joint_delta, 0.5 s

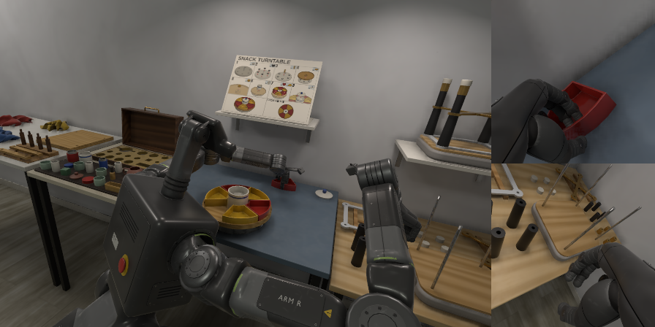R joints 144 69 -90 105 -102 97 -127, 541 -389 192, 0 0 -100, 92 -38 0, 29, tips 15 24 124, 24 69 125, 6 69 125, -10 41 66, -21 40 59. L joints 122 22 -109 64 56 -72 84, 790 213 27, 18 12 -98, -82 -53 -22, 16, tips 15 -29 124, 24 -62 125, 6 -57 125, -10 -41 66, -21 -39 59. Torso joints 80. Base. Camera -105 -586 594, 58 73 -37, 80 -60 8

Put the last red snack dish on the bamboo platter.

Rt500499500i500500500m500500500r500500500l500500500 L500500500500500500500488t500492500i500509500m500501499r500500500l500499499 B500500500
